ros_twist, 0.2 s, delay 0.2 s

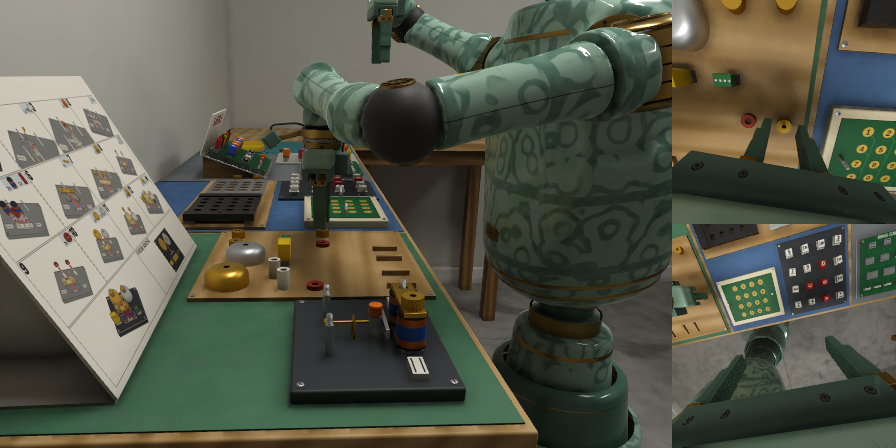R 333 -245 303, 0 0 -100, 0 -100 0, 110. L 459 19 32, 0 0 -100, -17 -99 0, 34. Base. Camera 488 893 266, -6 -96 -27, -100 6 1

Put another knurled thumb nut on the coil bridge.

right_twist: {linear: {x: 0.000, y: 0.000, z: 0.000}, angular: {x: 0.00, y: 0.00, z: 0.00}}
right_gripper: {position: 0.110}
left_twist: {linear: {x: 0.001, y: -0.001, z: -0.011}, angular: {x: 0.00, y: 0.00, z: 0.00}}
left_gripper: {position: 0.034}
cmd_vel: {linear: {x: 0.000, y: 0.000}, angular: {z: 0.00}}
